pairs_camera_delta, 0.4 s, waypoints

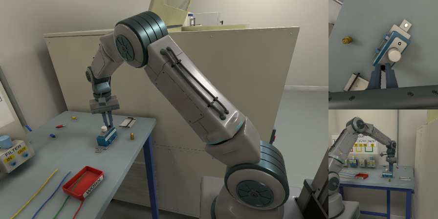R -244 65 767, 5 89 44, -92 21 -33, 9. Base. Camera 453, -5 -90 -44

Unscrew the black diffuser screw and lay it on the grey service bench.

position x=+0 y=+0 z=+0 rotation rx=-2.4 ry=-43.8 rz=-21.6 grip=-9 | base forward=+0 left=+0 turn_left=+0.0
